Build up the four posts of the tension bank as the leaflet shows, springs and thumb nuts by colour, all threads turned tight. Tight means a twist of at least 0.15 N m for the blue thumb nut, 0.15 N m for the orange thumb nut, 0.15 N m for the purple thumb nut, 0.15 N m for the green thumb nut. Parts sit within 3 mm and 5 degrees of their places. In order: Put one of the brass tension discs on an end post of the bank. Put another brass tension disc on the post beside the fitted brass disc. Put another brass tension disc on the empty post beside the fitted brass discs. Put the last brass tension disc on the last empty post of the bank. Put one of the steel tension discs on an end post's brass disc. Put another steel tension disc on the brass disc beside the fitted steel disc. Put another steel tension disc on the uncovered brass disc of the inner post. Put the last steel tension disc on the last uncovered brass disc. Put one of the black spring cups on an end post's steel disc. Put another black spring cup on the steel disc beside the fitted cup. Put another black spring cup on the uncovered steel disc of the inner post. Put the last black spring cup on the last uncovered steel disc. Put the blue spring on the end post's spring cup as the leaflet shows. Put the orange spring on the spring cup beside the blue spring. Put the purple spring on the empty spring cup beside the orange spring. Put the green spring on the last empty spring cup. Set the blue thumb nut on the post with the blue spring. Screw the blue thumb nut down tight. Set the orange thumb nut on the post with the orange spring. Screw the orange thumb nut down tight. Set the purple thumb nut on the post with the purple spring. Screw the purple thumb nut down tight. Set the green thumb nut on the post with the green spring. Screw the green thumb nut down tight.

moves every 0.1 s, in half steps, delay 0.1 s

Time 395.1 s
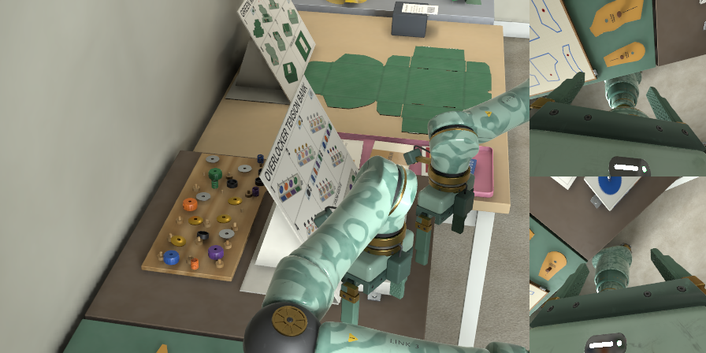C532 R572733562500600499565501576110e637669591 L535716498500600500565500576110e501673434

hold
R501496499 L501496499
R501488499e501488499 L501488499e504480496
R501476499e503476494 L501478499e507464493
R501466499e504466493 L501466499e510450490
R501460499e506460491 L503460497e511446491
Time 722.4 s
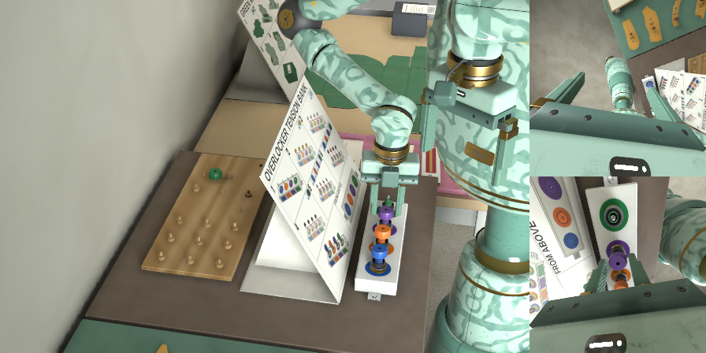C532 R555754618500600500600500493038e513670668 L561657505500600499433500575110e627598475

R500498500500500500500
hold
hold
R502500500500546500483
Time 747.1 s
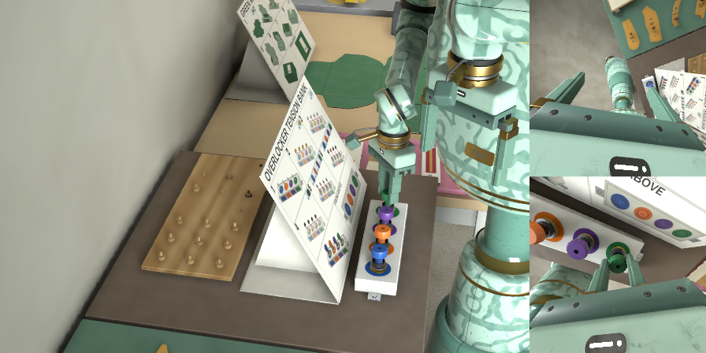C532 R558756634500600500470500595030e582672697 L561657506500600500433500575110e627598475

R500500498500618500500
R500500498500616500500
R500500498500608500500e589510419
R500500498500570500500
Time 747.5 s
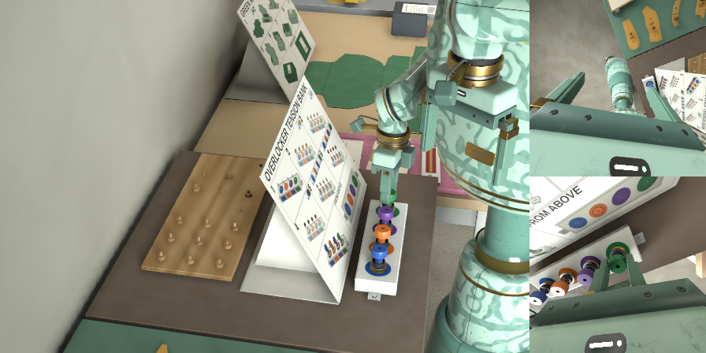C532 R558756635500600500552500585030e605675683 L561657506500600499433500575110e627598475

R500500496500528500500
hold
hold
R500500496500448500510
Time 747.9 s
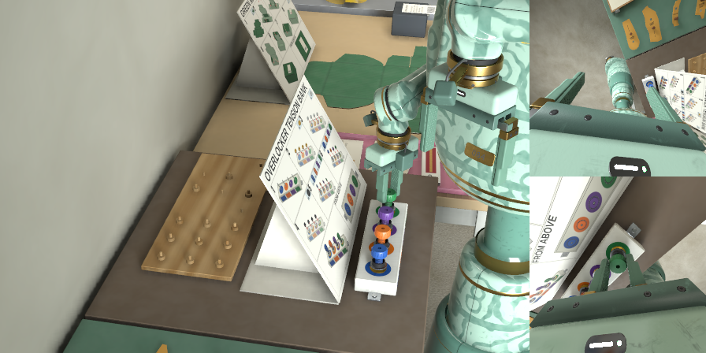C532 R559756635500600500576500564030e612675676 L561657506500600499433500575110e627598475

R500500496500398500508e417494579
R500500496500374500500
R498500500500374498500
R500500500500374498500
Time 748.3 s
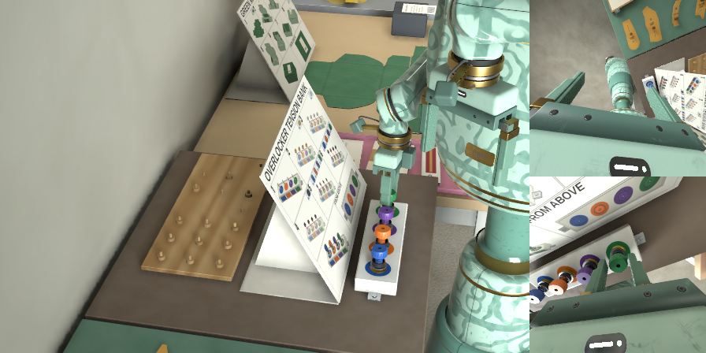C532 R558756634499600500530500595038e599674688 L561657505500600500433500575110e627598475

R502498500500374498500e373486550
R502498500500376500500
R502500500500376500500 L500500500
R502500500500376498500
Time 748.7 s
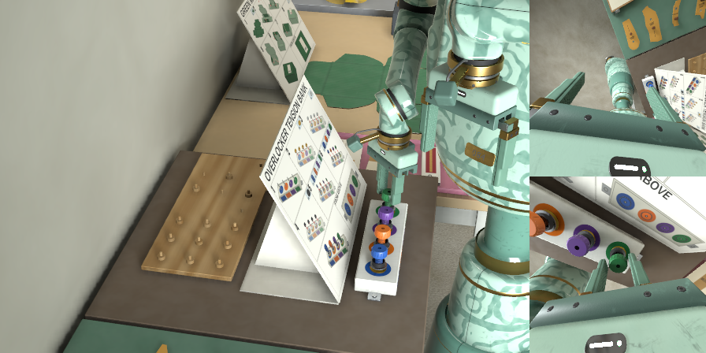C532 R558756634499600500443499582038e574672698 L561657505500600500433500575110e627599475

R502500500500376498500
R500498500500378498500
R500500502500378498500
R502500500500376498500
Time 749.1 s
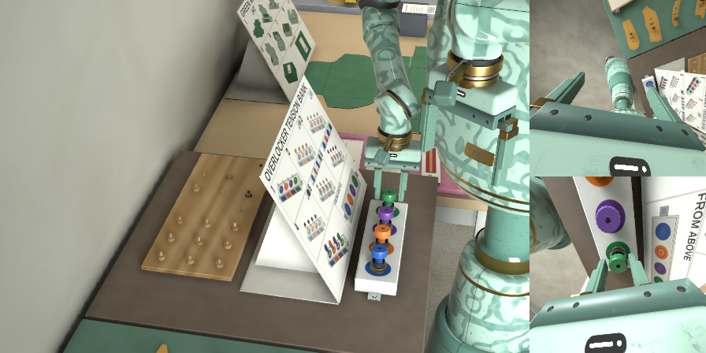C532 R559756634499600500400499507038e553669699 L561657506500600499433500575110e627599475

R502500500500376500500
R502498500500376500500
R502498502500376498500
R500500502500376498500
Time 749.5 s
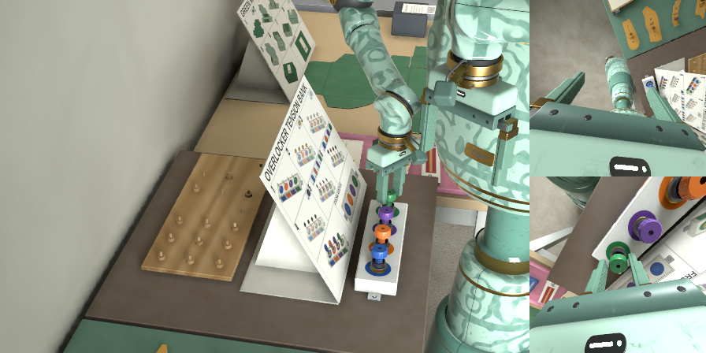C532 R559756634499600500433500426038e540668695 L561657506500600499433500575110e627599475

R500500502500376500500
R500500500500376500500
R500498500500376498500
R500500502500378498500
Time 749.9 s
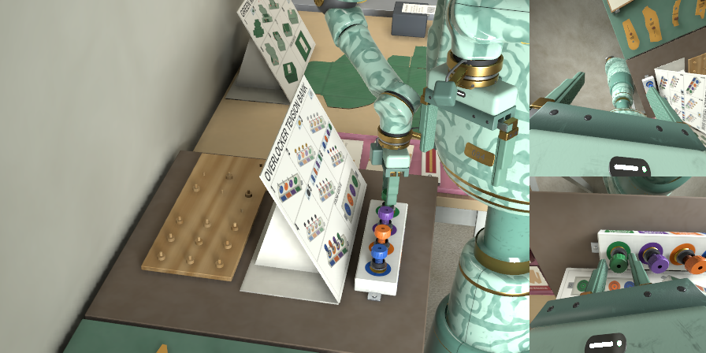C532 R559756634499600500516500401038e532667692 L561657506500600499433500575110e627599475

R500500502500386500500
R500500500500426500500
R500498500500470500500
hold
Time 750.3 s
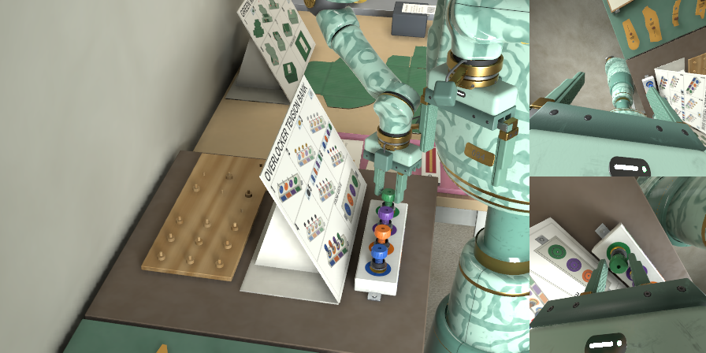C532 R559756635499600500579501439038e527666689 L561657505500600499433500575110e627599475

hold
R502500500500552500483
R502500500500600500500
R500500500500624500500
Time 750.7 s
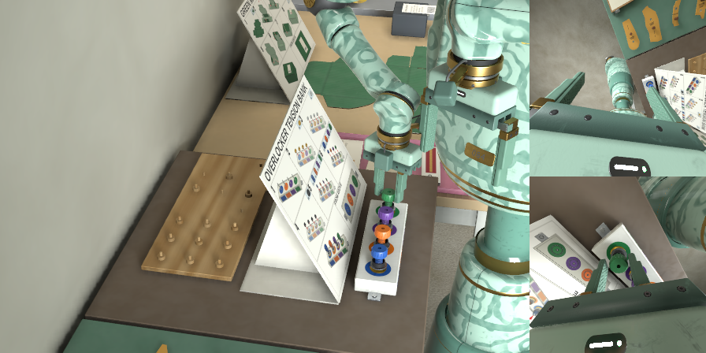C532 R559756634500600500573500431030e527666689 L561657505500600500433500575110e627599475

R500500500500624500500
R500500500500624500500
R498500500500624500500
R498500500500626500500e543504521
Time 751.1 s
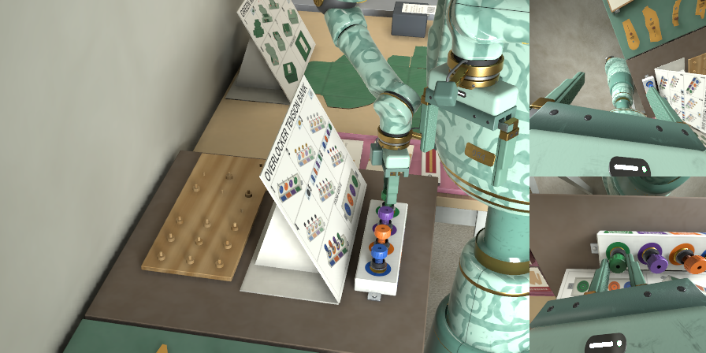C532 R559756634500600500493500400030e533667692 L561657505500600500433500575110e627599475

R498500500500624502500
R498500502500624502500
R498500502500624500500
R498500502500624500500
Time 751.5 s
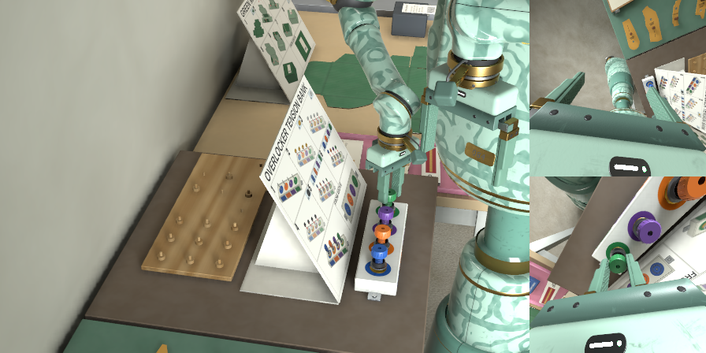C532 R559756634500600500417500444030e542668696 L561657505500600500433500575110e627598475

R500500502500624500500
R500500502500624500500
R500500502500624500500
R500500502500624500500
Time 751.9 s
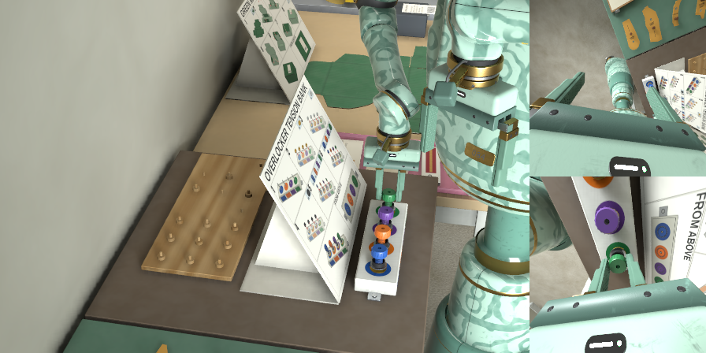C532 R558756634500600500405500530030e556670699 L561657505500600500433500575110e627599475

R500500500500624500500
R500500500500624500500
R500500500500624500500
R500500500500624500500
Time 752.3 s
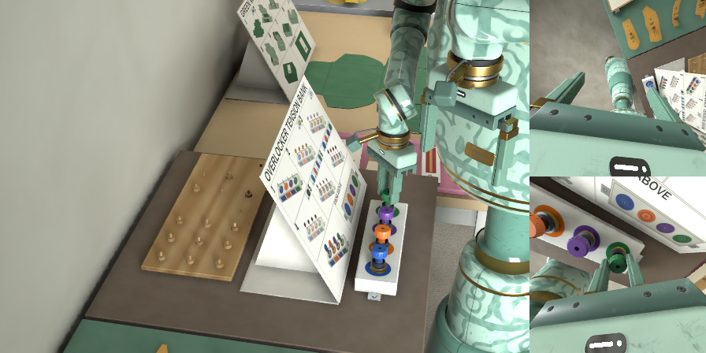C532 R558756634500600500474500597030e585673696 L561657506500600500433500575110e627598475

R500500498500624500500
R500500498500624500500e613514421
R500500498500616500500
R500500498500574500500
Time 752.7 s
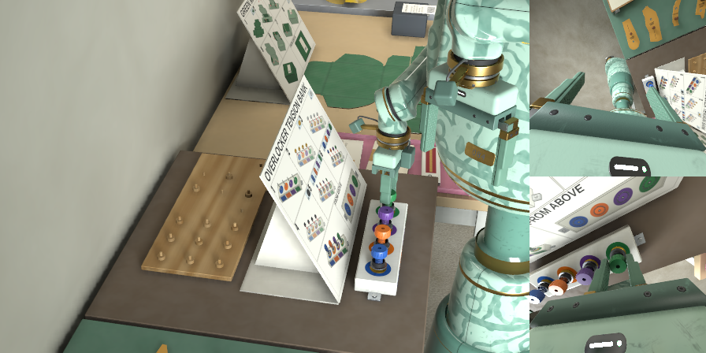C532 R558756635500600500560500580030e609675680 L561657506500600499433500575110e627599475

R500500496500528500500
hold
hold
R500500496500450500510e455498543
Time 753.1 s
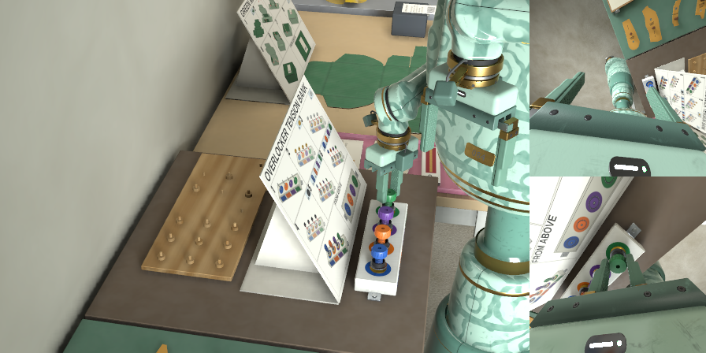C532 R558756635500600500576500565030e612675677 L561657506500600499433500575110e627599475

R500500496500400500508
R500500496500374500500
R498500500500374498500
R500500500500374498500e374488560
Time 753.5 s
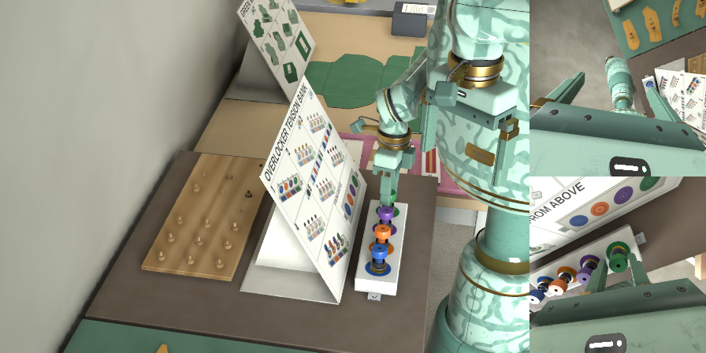C532 R558756634499600500530500595038e598674689 L561657505500600500433500575110e627599475

R502500500500374498500
R502498500500376500500
R502498500500378500500
R502500500500376498500
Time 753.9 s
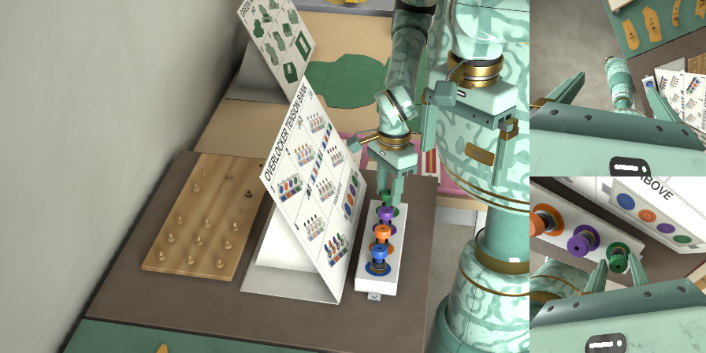C532 R558756634499600500434499575038e568671699 L561657506500600499433500575110e627599475

R502500500500376498500
R500500502500376498500
R500500502500376498500
R502500500500378498500
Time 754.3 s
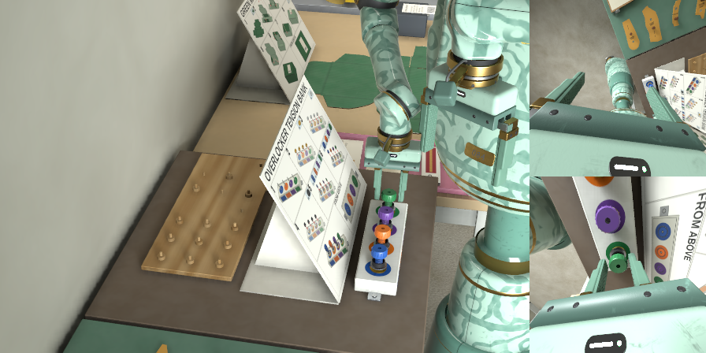C532 R559756634499600500400499495038e548669698 L561657506500600499433500575110e627599475

R502498500500378500500
R502498500500376500500
R500500500500376500500
R500500500500376498500
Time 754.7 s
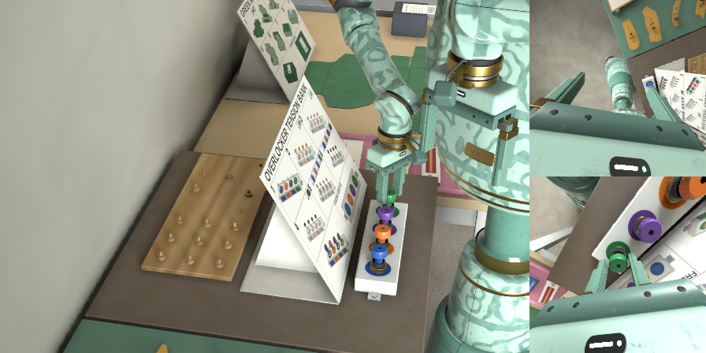C532 R559756634499600500441500419038e537668694 L561657506500600499433500575110e627598475

R500500502500376498500
R500498502500376500500
R500498502500376500500
R502500502500376498500
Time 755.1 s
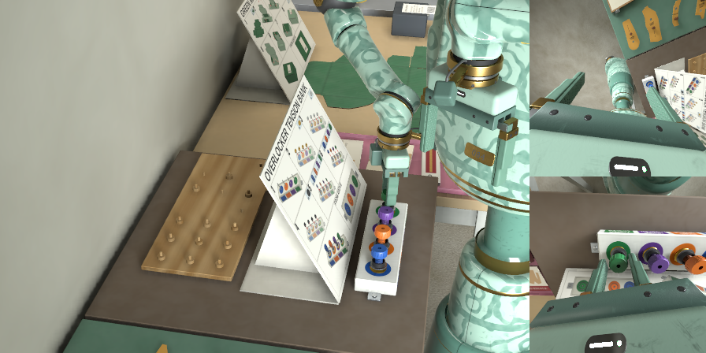C532 R559756634499600500516500401038e531667691 L561657505500600499433500575110e627598475

R502500500500384498500
R500500500500426500500
R500498500500472500500
hold
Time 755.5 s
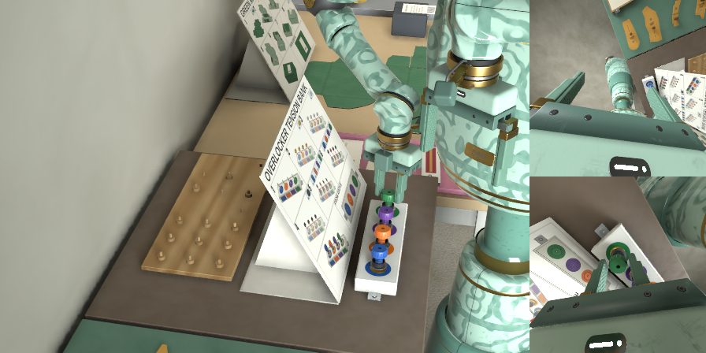C532 R559756635500600500580501441038e526666688 L561657505500600499433500575110e627599475

hold
R500500500500550500483
R500500500500598500500
R502500500500620500500
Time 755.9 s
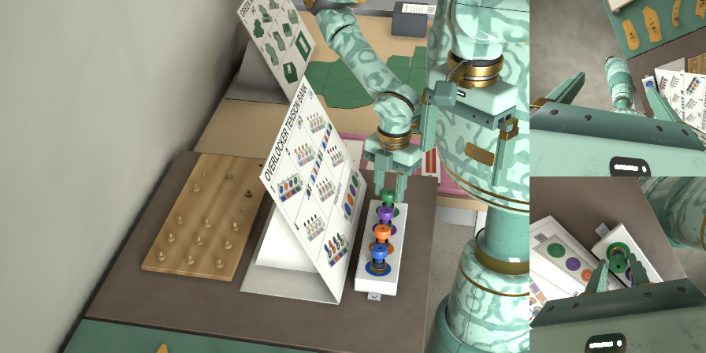C532 R559756634500600500573500431038e527666689 L561657505500600499433500575110e627599475

R500500500500622500500
R500500500500624500500
R498500500500624502500
R498500500500622502500
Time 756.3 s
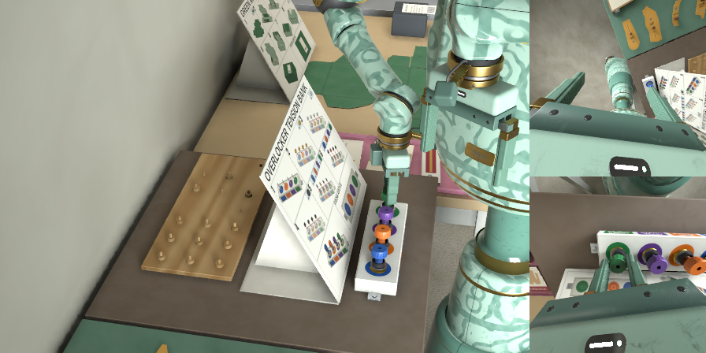C532 R559756634500600500494500400030e532667692 L561657505500600500433500575110e627599475

R498500502500622500500e545506519
R498500502500622500500
R498500502502622500500
R498500502502622500500
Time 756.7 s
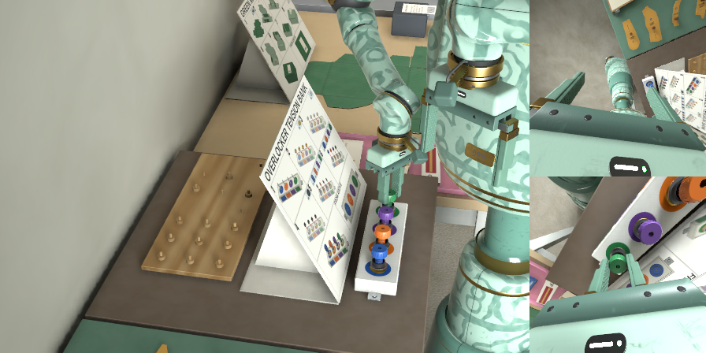C532 R559756634500600500419500441030e541668696 L561657505500600500433500575110e627599475

R500500502500622500500
R500500502500622500500
R500500502500622500500
R500500502500624500500
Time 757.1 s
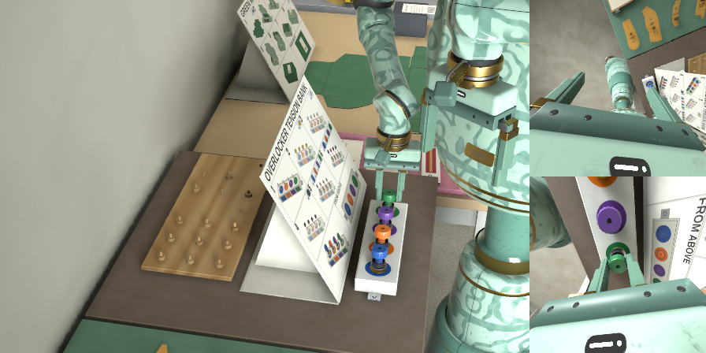C532 R558756634500600500403500525030e554669699 L561657505500600500433500575110e627599475

R500500502500622500500
R500500500500622500500
R500500500500622500500
R500500500500622500500
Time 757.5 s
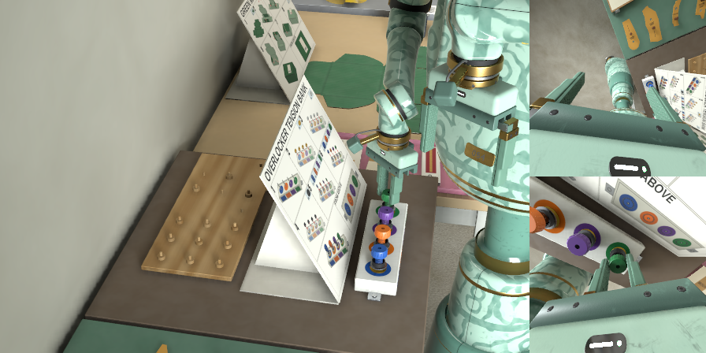C532 R558756634500600500458500591030e576672698 L561657505500600500433500575110e627599475

R500500500500618500500
R502500498500594500500
R502500498500566500500e556506461
R500500498500552500500
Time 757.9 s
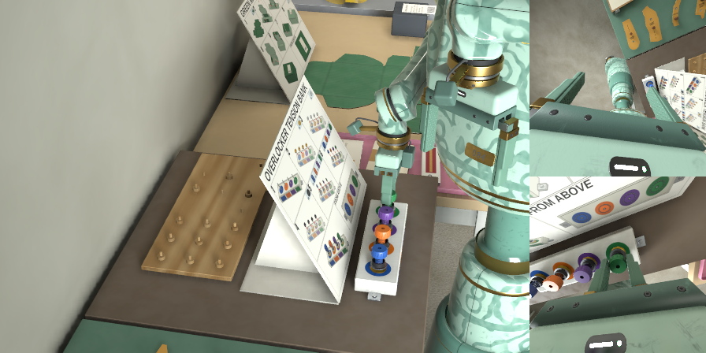C532 R558756635500600500537500593030e599674688 L561657506500600500433500575110e627599475

R500500498500548500500
R500500498500548500500
R500500496500546500500
R500500496500530500500
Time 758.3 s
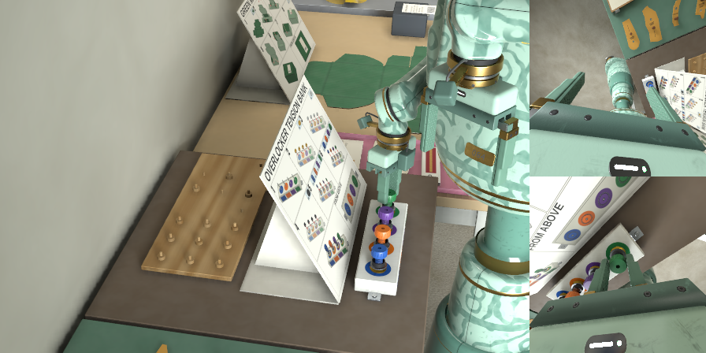C532 R558756635500600500568500573030e608675681 L561657506500600499433500575110e627599475

hold
hold
R500500500500500500500
hold
